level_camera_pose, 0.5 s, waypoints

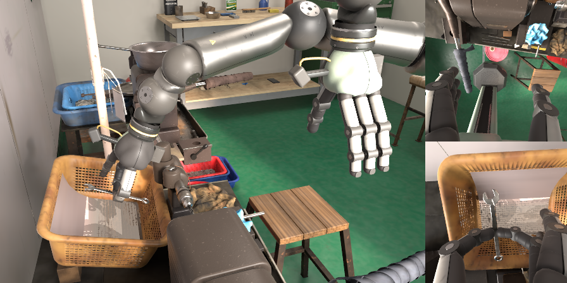R -211 445 684, -44 89 -10, -26 -2 97, 2, tips 0 -12 129, 23 83 143, 0 8 130, -23 83 143. L 193 261 544, 0 100 0, -31 0 95, 126, tips 0 76 145, 23 -74 147, 0 -74 147, -23 -74 147. Camera 1342, -1 43 90, 100 2 0
R447611421456589490474498597002t500500500i500500500m500500500r500500500 L548565386500600500469500595126t500500500i500500500m500500500r500500500

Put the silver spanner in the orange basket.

R442629419455589490474498596000t500502499m500496498
